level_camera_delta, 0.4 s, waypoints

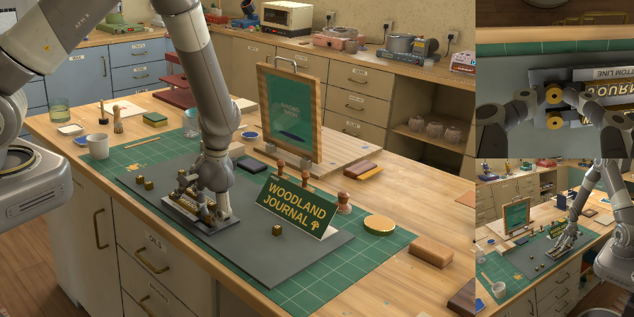R -61 642 1038, -9 99 11, -60 -14 79, 17, tips 0 -22 176, 30 110 168, 0 19 177, -30 110 169. Base. Camera 693, 1 42 91, 100 -2 0

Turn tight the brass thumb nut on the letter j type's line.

R500499501501608500485t500515494i500487507m500480492r500489507 B500500500
